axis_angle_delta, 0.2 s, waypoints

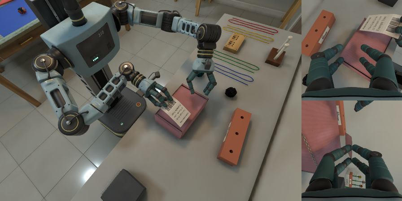R 561 -55 156, 98 -7 -18, 18 0 98, 0, tips 19 -7 131, 19 8 131, -19 7 131, -19 -7 130. L 642 72 152, 29 -57 -77, -89 -46 0, 40, tips 18 28 131, 19 -28 131, -19 -28 131, -19 28 131. Base. Camera 719 -317 688, -35 37 -86, 80 59 -7

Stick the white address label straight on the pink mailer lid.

right position: -0.1 6.1 -3.0; rotation: 0.05 1.00 -0.02 10.2; thumb: 0.0 0.2 -0.1; index: 0.0 -0.2 -0.1; middle: 0.0 -0.2 -0.1; ring: 0.0 0.2 -0.1
left position: 0.0 0.0 0.0; rotation: 0.97 -0.23 -0.05 0.5; gripper: 4.0; thumb: 0.0 0.0 0.0; index: 0.0 0.2 0.1; middle: 0.0 0.1 -0.1; ring: 0.0 0.0 0.0
base: 0.0 0.0 0.0
